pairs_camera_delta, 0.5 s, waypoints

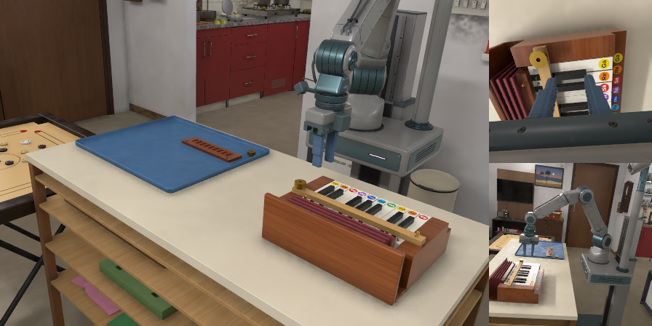R 177 -9 1026, -5 92 39, 71 -24 67, 35. Base. Camera 551, 4 -92 -39

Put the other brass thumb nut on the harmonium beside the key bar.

position x=-70 y=-53 z=+174 rotation rx=+0.6 ry=-7.8 rz=-3.4 grip=+3
